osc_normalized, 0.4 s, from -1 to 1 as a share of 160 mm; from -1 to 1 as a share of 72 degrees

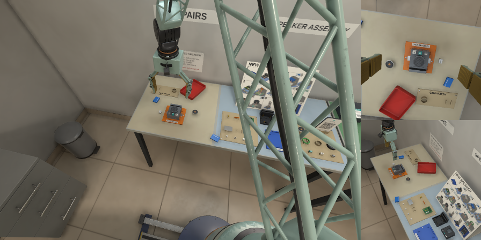R 668 424 251, 0 0 -100, -1 100 0, 165. Base. Camera 51 227 901, 57 13 -81, 23 -97 0

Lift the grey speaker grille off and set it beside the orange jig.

[0.146, -0.006, -0.472, -0.003, -0.001, 0.001, -0.09, 0.000, 0.000, 0.000]
